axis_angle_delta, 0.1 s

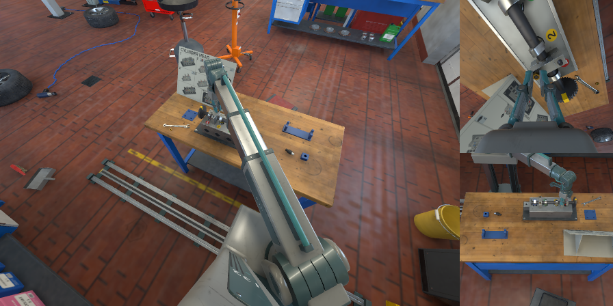R 555 557 162, 0 0 -100, -87 49 0, 12. Base. Head 27 60. Camera 14 201 777, 45 23 -87, 46 -89 0

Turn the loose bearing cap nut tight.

position: 0.1 0.0 0.0; rotation: 0.00 0.00 -1.00 34.0; gripper: 0.6
base: 0.0 0.0 0.0
head: -0.1 0.0
